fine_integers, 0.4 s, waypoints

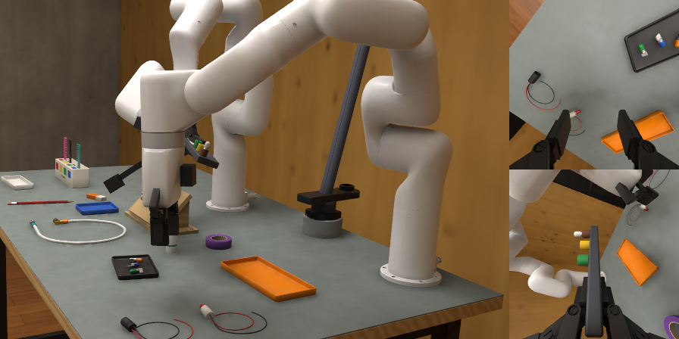R 384 -15 243, -10 96 -25, 29 -21 -93, 13. L 558 159 128, -2 6 -100, -71 -71 -3, 64. Camera 1126 1118 454, -61 -77 -18, -79 62 5
38416,-1464,24309,-17959,-3369,-1166,1304,55751,15932,12804,-28563,11806,651,6422

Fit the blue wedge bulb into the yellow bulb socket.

38451,-1403,24339,-17936,-3384,-1159,15,54467,5397,8571,-30040,5773,4733,4820
